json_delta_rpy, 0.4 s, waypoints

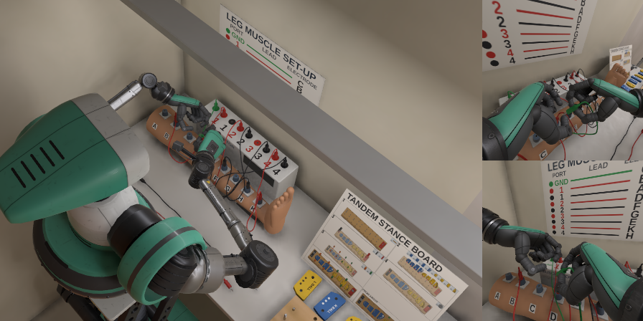R 465 169 1041, 27 71 -65, 93 -1 38, 1, tips 18 34 107, 19 55 109, 6 44 64, -9 41 57, -21 40 52. L 464 192 1050, -23 -66 -71, -94 34 0, 12, tips 18 -28 107, 18 -66 108, 6 -44 74, -10 -40 66, -22 -39 59. Base. Camera -264 -632 2420, 44 38 -81, 71 -70 6

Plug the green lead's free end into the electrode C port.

{"right": {"position": {"x": 5.2, "y": 36.0, "z": 6.5}, "rotation": {"roll": -12.4, "pitch": 3.1, "yaw": 5.9}, "grip": 0.00, "thumb": {"thumb_x": 3.1, "thumb_y": 22.0, "thumb_z": -14.2}, "index": {"index_x": 5.0, "index_y": -22.0, "index_z": -16.0}, "middle": {"middle_x": 0.0, "middle_y": 1.0, "middle_z": -1.0}, "ring": {"ring_x": -1.0, "ring_y": 0.9, "ring_z": -0.8}, "little": {"little_x": -0.1, "little_y": 1.3, "little_z": -1.2}}, "left": {"position": {"x": -59.2, "y": 37.0, "z": -48.1}, "rotation": {"roll": 5.8, "pitch": -5.5, "yaw": 0.3}, "thumb": {"thumb_x": 0.0, "thumb_y": 0.5, "thumb_z": 0.1}, "index": {"index_x": 0.0, "index_y": 0.2, "index_z": 0.0}, "middle": {"middle_x": -0.2, "middle_y": -0.2, "middle_z": 0.1}, "ring": {"ring_x": 0.0, "ring_y": -0.3, "ring_z": 0.4}, "little": {"little_x": 0.0, "little_y": 0.0, "little_z": -0.1}}}
